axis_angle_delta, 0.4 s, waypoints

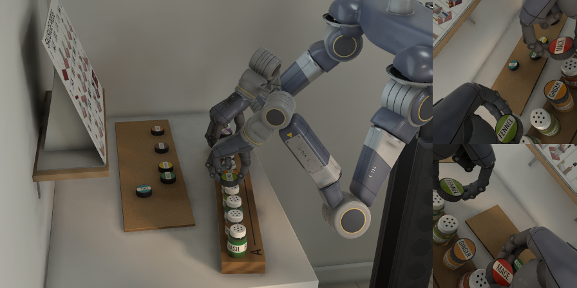R 451 -30 1016, 1 -4 -100, 95 31 0, 35, tips 16 22 124, 24 71 125, 7 72 125, -10 43 56, -22 41 51. L 476 134 1015, 0 0 -100, -83 55 0, 34, tips 15 -22 124, 24 -71 125, 5 -71 125, -10 -43 56, -22 -41 51. Base. Camera 759 1364 1772, -18 -87 -47, -98 18 3

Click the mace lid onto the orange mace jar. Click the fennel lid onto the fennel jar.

right position: -0.8 0.2 -1.1; gripper: 2.0; thumb: 0.4 4.0 -1.6; index: -0.2 -2.1 -0.6; middle: -0.1 -2.0 -0.8; ring: 0.0 0.0 0.0; little: 0.1 -0.1 0.1
left position: 0.0 0.0 0.0; gripper: 2.0; thumb: 0.4 -3.9 -1.5; index: -0.3 2.1 -0.7; middle: 0.0 1.9 -0.7; ring: 0.0 0.0 0.0; little: 0.0 0.0 0.0
base: 0.0 0.0 0.0
